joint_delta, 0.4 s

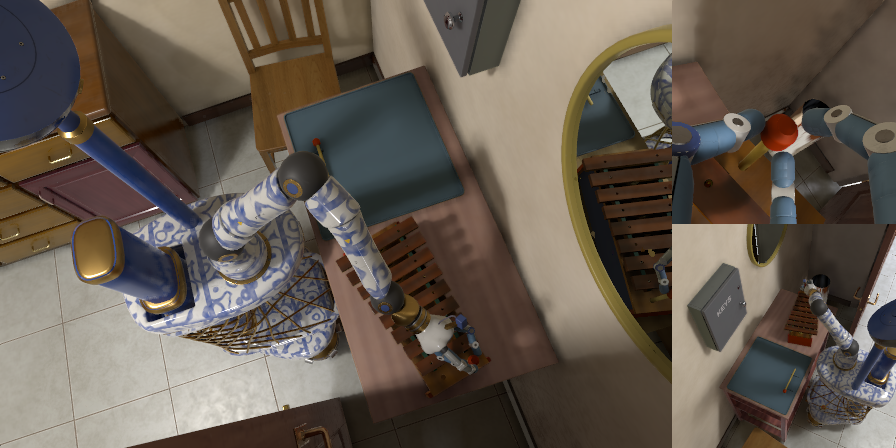R joints -1 42 -51 114 -14 -25 136, 522 -441 223, 54 -70 -47, -80 -60 -2, 31, tips 0 -24 146, 21 11 146, -20 11 146. Torso joints 547. Base. Camera 340 -438 1400, -1 33 -94, 95 -30 -11

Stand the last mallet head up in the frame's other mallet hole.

R492492495510502499496503t500498500i502502500m498502500 B500500500
